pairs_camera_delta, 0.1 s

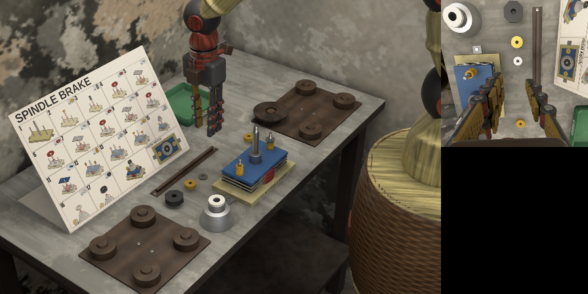R -34 -59 1633, 2 81 59, -79 -34 50, 34. Base. Camera 1072, -1 -81 -58

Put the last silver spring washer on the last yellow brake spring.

position x=-11 y=+36 z=+23 rotation rx=-0.2 ry=-0.4 rz=+0.5 | base forward=+0 left=+0 turn_left=+0.0
